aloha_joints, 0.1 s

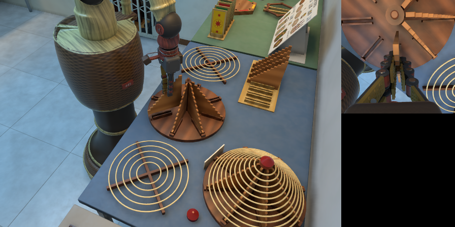R joints -6 5 39 114 1 22 -65, 430 45 150, -1 1 -100, 94 -35 -1, 5. Torso joints 289. Base. Camera 987 -455 825, -50 46 -73, 67 74 0
[-0.104, 0.080, 0.683, 1.987, 0.022, 0.392, -1.127, 0.04, 0.289, 0.000, 0.000, 0.000]

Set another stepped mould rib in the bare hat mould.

[-0.103, 0.078, 0.685, 1.990, 0.026, 0.387, -1.131, 0.00, 0.289, 0.000, 0.000, 0.000]
